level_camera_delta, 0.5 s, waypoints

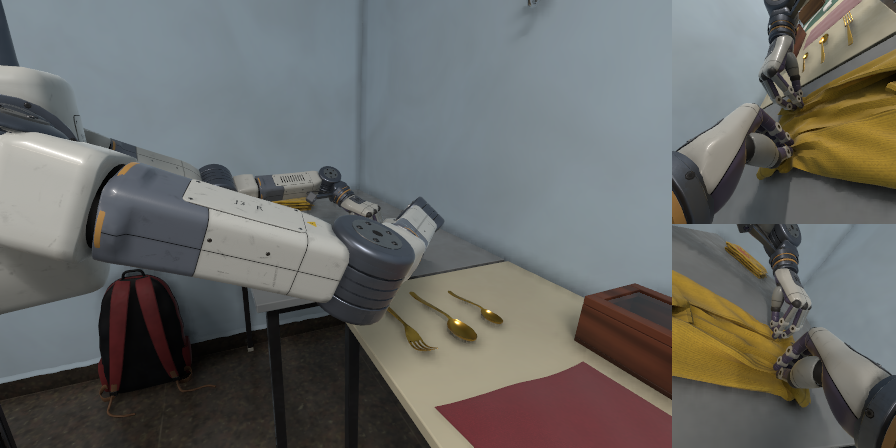R 133 339 806, -4 93 37, -8 -38 92, 0, tips 12 42 125, 22 49 125, 3 52 126, -13 47 122, -28 49 109. L 99 339 899, 32 94 -16, -69 34 64, 0, tips 13 -39 125, 21 -50 126, 4 -50 126, -12 -47 122, -27 -49 110. Camera 1142, 0 31 95, 100 0 0

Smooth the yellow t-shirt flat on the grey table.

R500500500500500500521t502488499i498516500m501511499r500515500l499515500 L500500500500500500520t503510500i500487500m500487500r500484499l500484500
